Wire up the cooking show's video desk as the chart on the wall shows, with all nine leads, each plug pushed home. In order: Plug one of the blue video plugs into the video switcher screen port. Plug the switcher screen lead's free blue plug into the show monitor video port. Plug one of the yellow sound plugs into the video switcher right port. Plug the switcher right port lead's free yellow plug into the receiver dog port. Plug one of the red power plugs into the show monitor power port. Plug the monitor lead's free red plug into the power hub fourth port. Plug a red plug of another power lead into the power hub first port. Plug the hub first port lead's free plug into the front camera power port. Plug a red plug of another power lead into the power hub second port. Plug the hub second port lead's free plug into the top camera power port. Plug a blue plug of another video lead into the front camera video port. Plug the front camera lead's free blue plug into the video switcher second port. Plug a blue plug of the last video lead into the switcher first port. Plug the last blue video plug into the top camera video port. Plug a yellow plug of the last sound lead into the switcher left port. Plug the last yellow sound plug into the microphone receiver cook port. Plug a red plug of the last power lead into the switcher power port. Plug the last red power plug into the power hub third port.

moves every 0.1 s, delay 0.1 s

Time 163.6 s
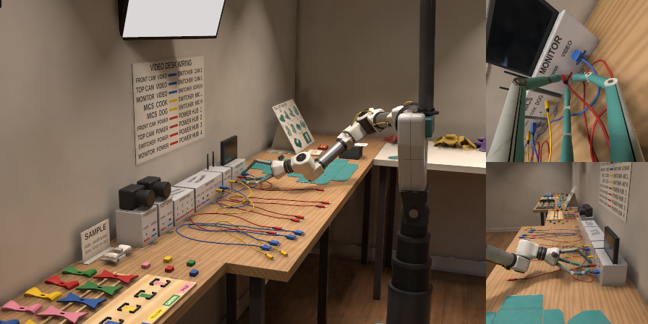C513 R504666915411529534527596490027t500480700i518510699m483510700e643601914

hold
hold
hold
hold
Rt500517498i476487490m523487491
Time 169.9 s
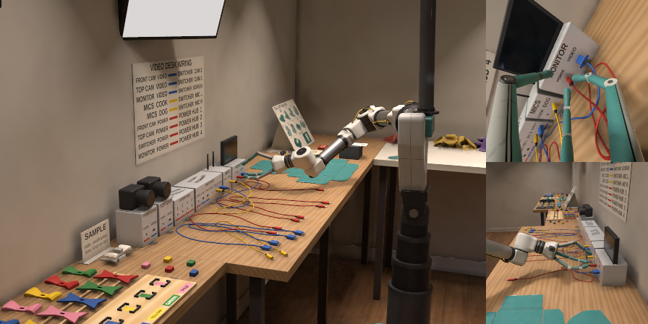C513 R506659914416536541532593483040t500460699i517510699m483510699e643596915

R531475484479534472500e464461490
R536478483475542473500e457465485
R540483482474548476500e456470482
R542487482474551482500
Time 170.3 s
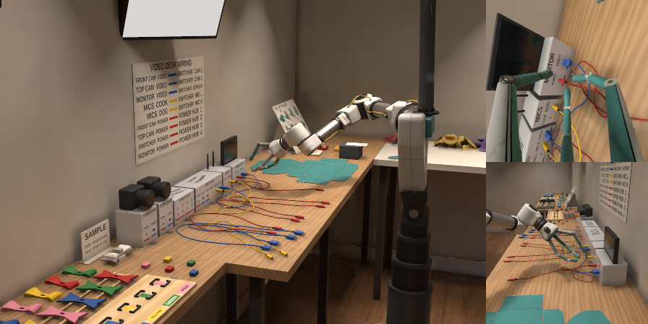C513 R517652912446566553544575451040t500460699i517510699m483510699e634583913

R543490484475554487500
R544494487476555492500
R545496489477557497500
R546499490479557500500e506500503
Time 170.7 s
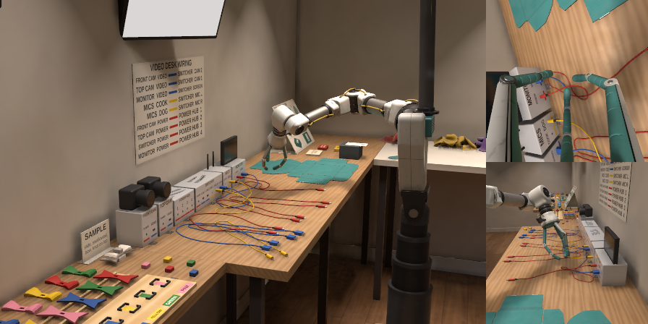C513 R533651907489587549515550415040t500460699i517510699m483510699e624577909

R547501491481558503500e519502509
R548503492484558506500e529503513
R549505492486558508500e542506517
R550507491488558509500e550508518
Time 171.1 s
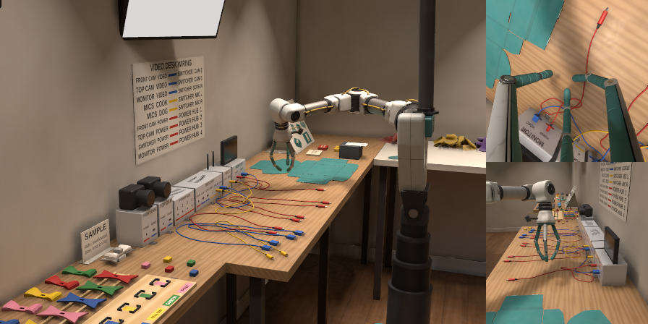C513 R549652903512596527457529415040t500460699i517510699m483510699e629577911

R550509491490559510500e556508517
R550511490493559510500
R549513489495559510500
R546517489497557509500
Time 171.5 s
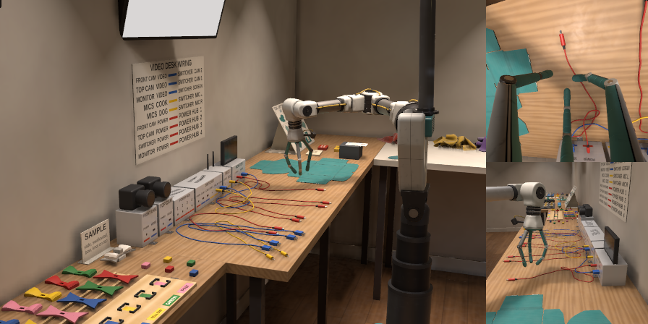C513 R565655899511599507411513457040t500460699i517510699m483510699e646580917

R542521489499553508500
R532523491500542506500
R522524493500528503500
R512518496500516502500
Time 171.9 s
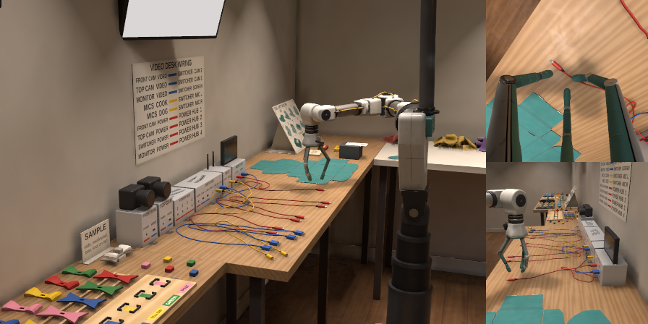C513 R579662896504600500401504515040t500460699i517510699m483510699e665583919

hold
R502504498
hold
hold
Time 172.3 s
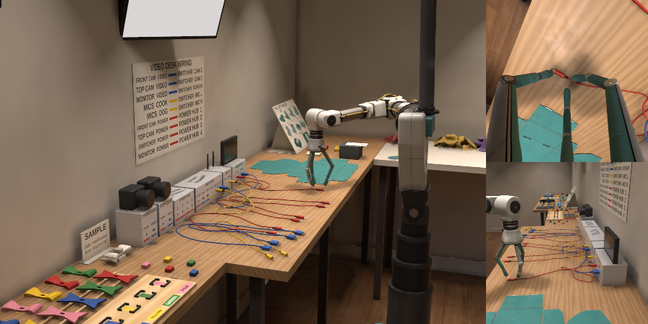C513 R581667895502600500404502528040t500460699i517510699m483510699e668585919

hold
R500503498
R500508498499500499500
R500510498
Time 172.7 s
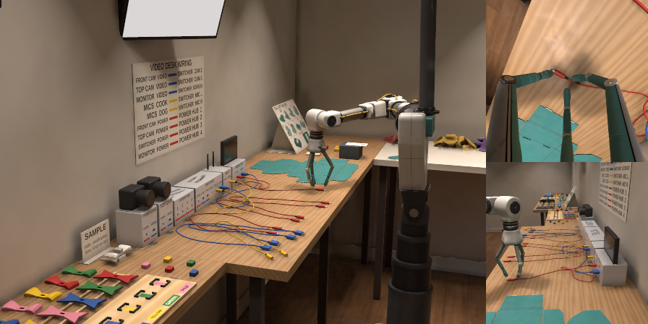C513 R582668895502600500404502528040t500460699i517510699m483510699e668585919

R500510498
R501507498
R502505498
R502503498
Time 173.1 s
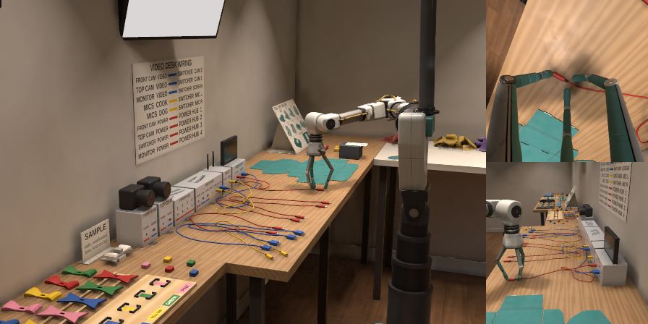C513 R582671895503600499404503528040t500460699i517510699m483510699e667586919

R503502498
hold
hold
Rt500501501
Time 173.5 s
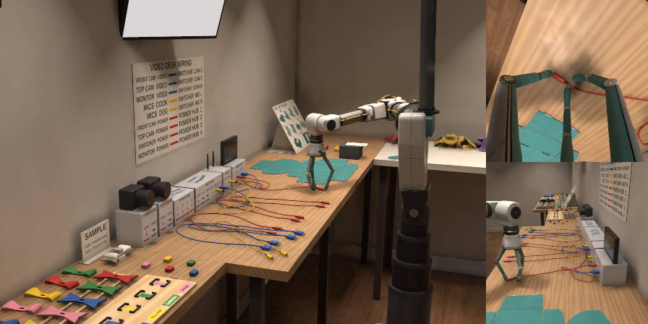C513 R582672894503600499404503528040t500460699i517510699m483510699e668586919

hold
hold
hold
Rt500502499
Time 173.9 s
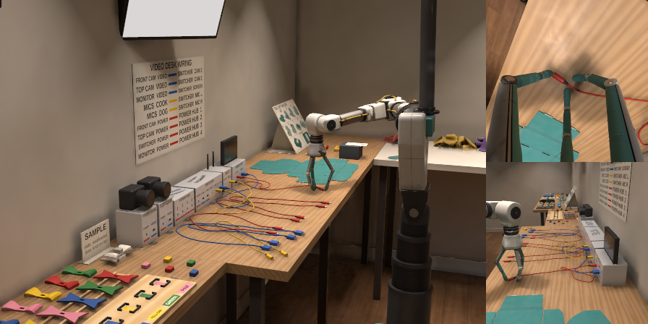C513 R582672894503600499404503528040t500460700i517510699m483510699e668586919

Ri496498501m504498501
Rt500501498
Ri496498501m504497501
Ri495497500m506496500
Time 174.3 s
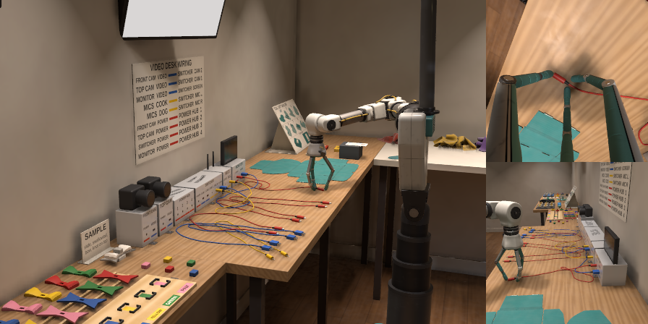C513 R582672894503600499404503528035t500461698i513508700m486508700e668586919

Rt500499501i494496499m506496499
Rt500501502i494496499m506496499
Rt500503502
Rt500502502
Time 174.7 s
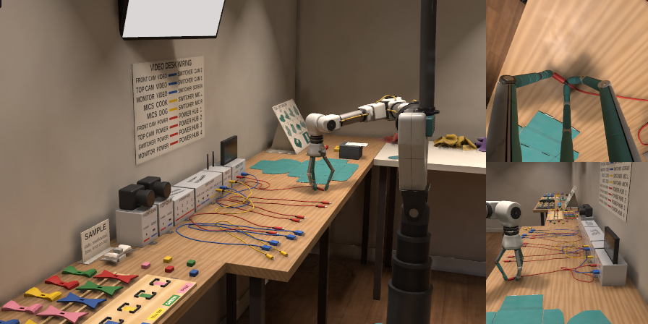C513 R582672894503600499404503528025t500460700i507504699m493504700e668586919

Rt500502501
Rm501500500
Rt500501498
Rt500498498
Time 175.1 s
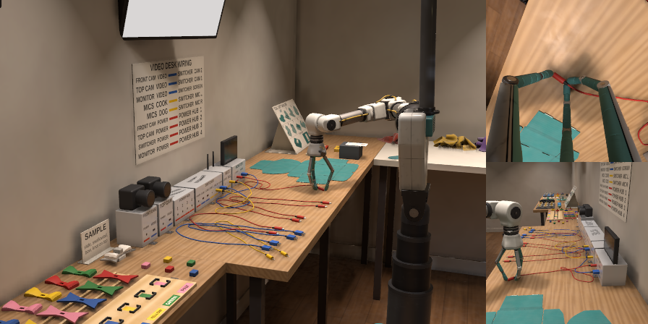C513 R582672894503600499404503528023t500460701i506503699m494503700e668586919

Rt500497498
Rt500497499
Rt500501500
hold
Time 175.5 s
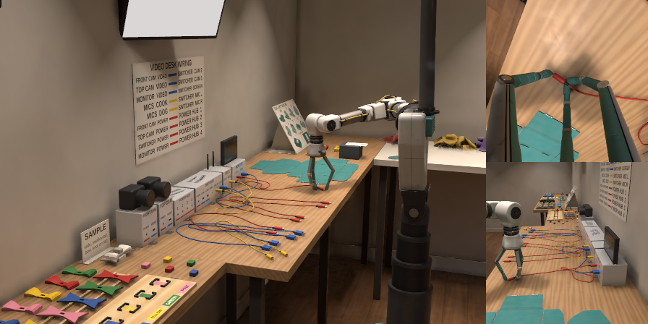C513 R582672894503600499404503528025t500458698i506503699m494503700e668586919

R500499499500499498500t500502501
R498498500497499488500
R495498500494498478500
R493499501491497467500
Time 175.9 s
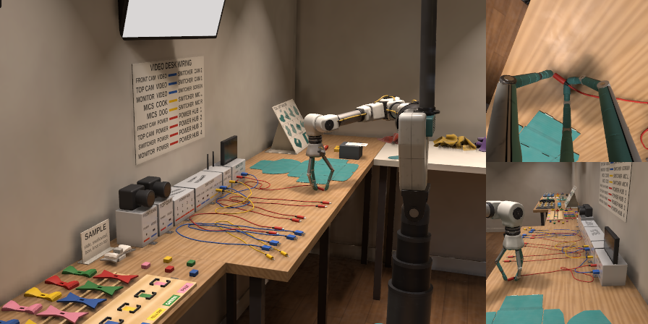C513 R583672895509600497404509527023t500460699i506503699m494503700e666586919

R493500500490497462500
R495500498489498460500e411506478
R497500497490499464500e420502475
R498499498494499475500
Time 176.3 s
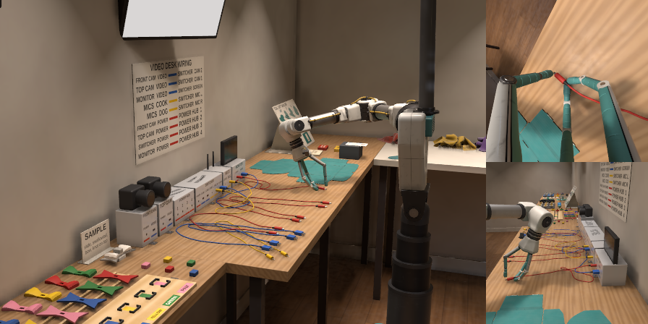C513 R583672894549586487416550521023t500460699i506503699m494503700e641588915

R500498499
hold
hold
R501499499
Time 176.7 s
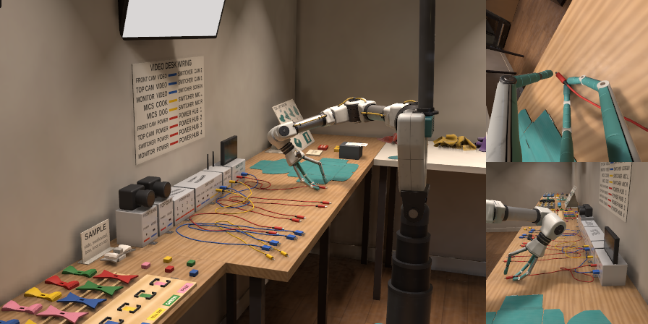C513 R584671894562577484425564519023t500460699i506503699m494503700e627587910

hold
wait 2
R501499498
hold
hold
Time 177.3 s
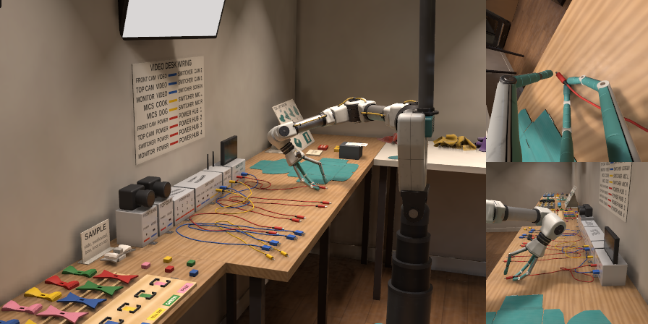C513 R584672894562577484425564519023t500460699i506503699m494503700e627587910

hold
Rt500507500
Rt500505501
Rt500505501
Rt500505501
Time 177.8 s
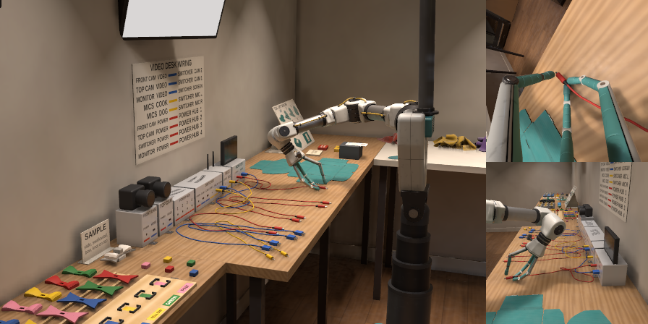C513 R584672894562577484425564519020t500465700i506503699m494503700e627587910

Rt500506500
Rt500507500
Rt500507500
Rt500507500
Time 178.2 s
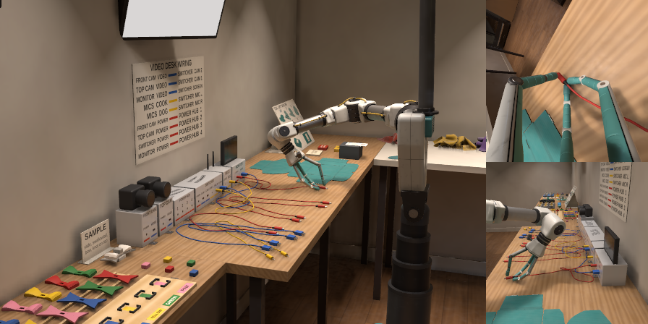C513 R584672894562577484425564519015t500472700i506503699m494503700e627587910

Rt500507500
Rt500507499
Rt500508499
Rt500508499i499500500m501499499
